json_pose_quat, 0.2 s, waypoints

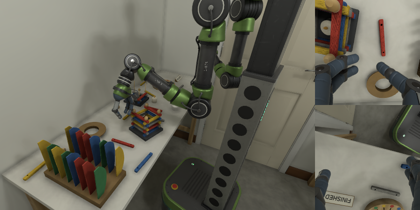R 345 -450 903, 0 0 -100, -54 84 0, 126, tips 0 -75 145, 12 75 147, -12 74 147. L 339 407 922, 0 -1 -100, -6 100 -1, 30, tips 0 24 145, 12 -23 146, -12 -23 147. Base. Camera -204 877 1381, 52 -70 -50, -78 -62 5
{"right": {"position": [0.345, -0.450, 0.903], "rotation": [0.001, -0.279, 0.960, 0.000], "gripper": 0.126, "thumb": [0.000, -0.075, 0.145], "index": [0.012, 0.075, 0.147], "middle": [-0.012, 0.074, 0.147]}, "left": {"position": [0.339, 0.407, 0.922], "rotation": [0.002, -0.029, 1.000, -0.007], "gripper": 0.030, "thumb": [0.000, 0.024, 0.145], "index": [0.012, -0.023, 0.146], "middle": [-0.012, -0.023, 0.147]}, "base": [0.000, 0.000, 0.000]}

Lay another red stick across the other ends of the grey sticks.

{"right": {"position": [0.345, -0.450, 0.902], "index": [0.012, 0.074, 0.147], "middle": [-0.012, 0.073, 0.147]}, "left": {"position": [0.303, 0.444, 0.862], "rotation": [0.000, -0.129, 0.992, 0.002], "index": [0.012, -0.022, 0.146]}}
